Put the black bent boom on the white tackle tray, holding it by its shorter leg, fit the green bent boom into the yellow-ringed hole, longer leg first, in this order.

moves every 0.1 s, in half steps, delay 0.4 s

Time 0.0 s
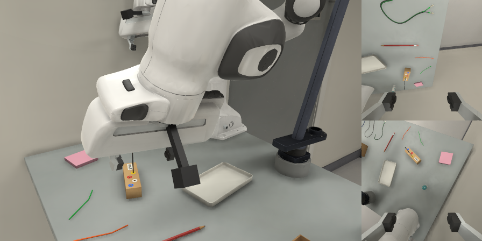C522 R471536494494591458414517548080e590493488 L485560354471591528415489448080e600456361

hold
L498500502498502500500
L495500513494514503500
L491502531488534503500
L485504548481554506500
L481504563473570509500
L480504575471580509500
L482506576471584507500
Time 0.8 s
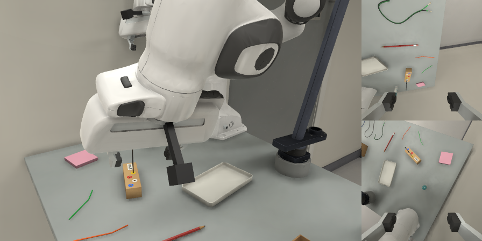C522 R471536494494591458414517548080e590493488 L484560358473592527410485460080e599457362

L486506574473580507500
L489504564479568506500
L491502549485552506500
L495502531490532503500
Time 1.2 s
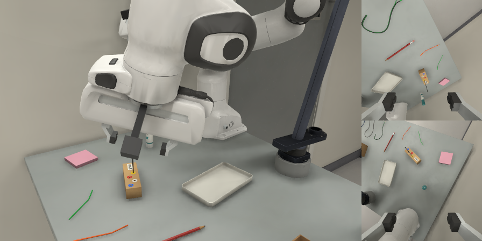C522 R471536494494591459414516548080e590493488 L480561373482596521405477522080e594458365

L497500512496514502500
hold
hold
L500500500
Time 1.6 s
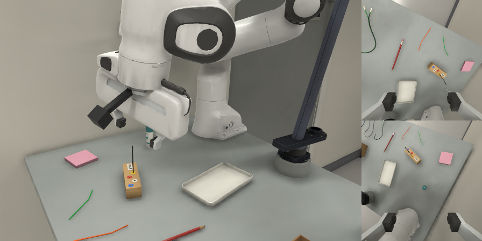C522 R471536494494591459414516548080e590493488 L478562384485598514424480561080e591459367

L500500500500500500484
L500504504500504504500
L501508510503508508472
L500514520506518515500
L501520530507528525482
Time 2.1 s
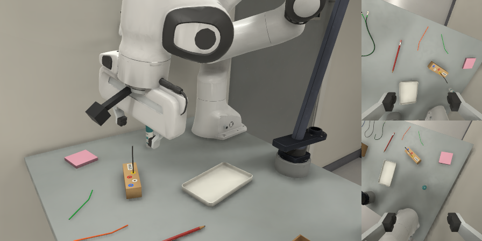C522 R471536494494591458414517548080e590493488 L478562384485598515425479563080e591459367

L502526532505530530500
L502526532505530530500
L501524530505528528494
L501522526501524526500
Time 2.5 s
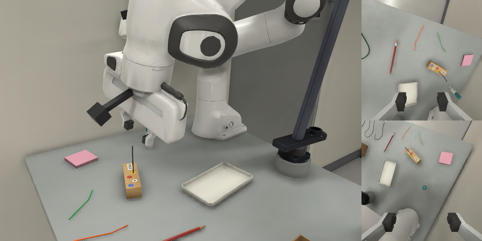C522 R471536494494591458414517548080e590493488 L478564388478596520434470569041e591459368

L500520522501520524500
L502518522500520522500
L502516520500518522500
L500518522498518522500e475510495
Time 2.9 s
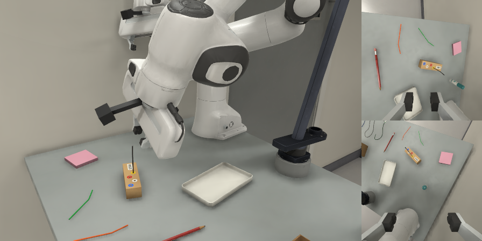C522 R471536494494591458414517548080e590493488 L479569395463588530460455580026e588460370

L502520522498516520500e475510495
L502518522498516520500e482508502
L500516522498518522500e487506510
L501518524499518524500e489506513
